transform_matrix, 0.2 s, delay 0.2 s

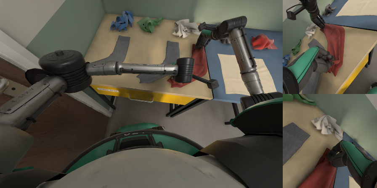R 591 -436 802, 1 0 -100, 97 -25 0, 0, tips 13 50 120, 18 55 125, 4 56 125, -12 50 122, -27 52 109. L 370 -238 803, 0 -1 -100, -81 58 0, 0, tips 16 -50 121, 28 -56 126, 3 -55 125, -12 -50 122, -28 -52 109. Base. Head -8 57. Camera 138 -9 1228, 38 -7 -92, -13 -99 2
right matrix: 0.248 0.969 0.006 0.591 0.969 -0.248 0.002 -0.436 0.004 0.005 -1.000 0.802; gripper: 0.000; thumb: 0.013 0.050 0.120; index: 0.018 0.055 0.125; middle: 0.004 0.056 0.125; ring: -0.012 0.050 0.122; little: -0.027 0.052 0.109
left matrix: -0.583 -0.812 -0.002 0.370 -0.812 0.583 -0.006 -0.238 0.006 -0.002 -1.000 0.803; gripper: 0.000; thumb: 0.016 -0.050 0.121; index: 0.028 -0.056 0.126; middle: 0.003 -0.055 0.125; ring: -0.012 -0.050 0.122; little: -0.028 -0.052 0.109
base: 0.000 0.000 0.000
head: -0.132 1.001

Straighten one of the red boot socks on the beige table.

right matrix: 0.248 0.969 0.004 0.585 0.969 -0.248 0.003 -0.437 0.004 0.003 -1.000 0.800; thumb: 0.019 0.071 0.108; index: 0.020 0.037 0.117; middle: 0.005 0.046 0.121
left matrix: -0.584 -0.812 -0.002 0.365 -0.812 0.584 -0.006 -0.243 0.006 -0.002 -1.000 0.801; thumb: 0.020 -0.072 0.107; index: 0.020 -0.038 0.118; middle: 0.004 -0.046 0.120
